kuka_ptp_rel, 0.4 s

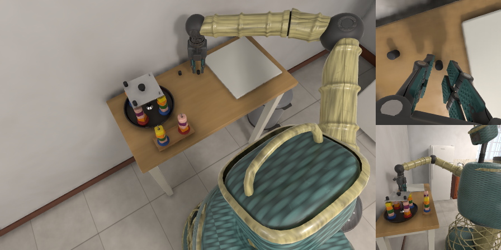R joints 111 24 71 94 -71 -80 -102, 762 12 51, 0 -1 -100, -22 -98 1, 26. Torso joints 465. Base. Camera 50 148 905, 44 -3 -90, -19 -98 -6

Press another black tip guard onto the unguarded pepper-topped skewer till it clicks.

PTP_REL {A1 -0.11, A2 -0.09, A3 -0.14, A4 -0.02, A5 -0.09, A6 0.20, A7 0.03}
